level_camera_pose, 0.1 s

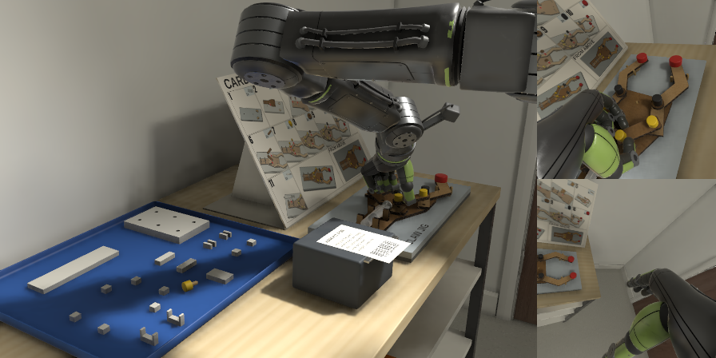R 533 88 1046, 0 100 0, -29 0 96, 96, tips 15 -12 123, 21 106 124, 4 106 125, -13 107 122, -28 104 102. L 252 409 1040, 31 95 7, 27 -1 -96, 7, tips 18 -31 107, 19 -60 109, 6 -45 63, -10 -43 56, -22 -42 51. Base. Camera 450, 0 33 94, 100 0 0
R633522512500600500471500596096t500500500i500500500m500500500r500500500l500500500 L563602510531595507527499404007t500500500i500500500m500500500r500500500l500500500 B500500500

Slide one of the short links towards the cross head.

L563603510530595508528499404000t500494497i501509496m500501500
